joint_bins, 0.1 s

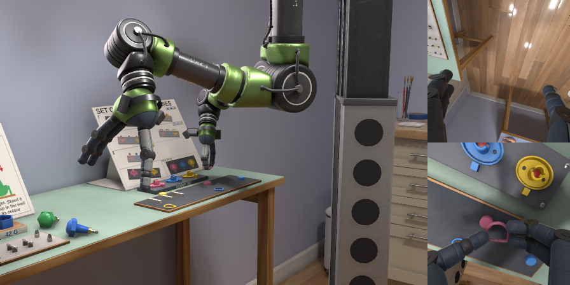R joints 48 -1 82 28 -110 45, 327 -421 878, 0 -1 -100, -1 -100 1, 23, tips 0 -21 129, 12 18 131, -12 19 131. L joints 29 -8 119 -35 -111 -63, 369 447 1057, 31 18 -93, -86 47 -19, 126, tips 0 75 145, 12 -74 147, -12 -74 147. Torso joints 827. Base. Camera 68 1386 1264, 13 -98 -16, -99 -13 0

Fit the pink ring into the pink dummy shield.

119 129 128 114 124 104 16 128 128 128 128 128 128 128 128 128 128 128 128 128 128 128 255 128 128 128 128 128 128 128 128 128 128 128 128 128
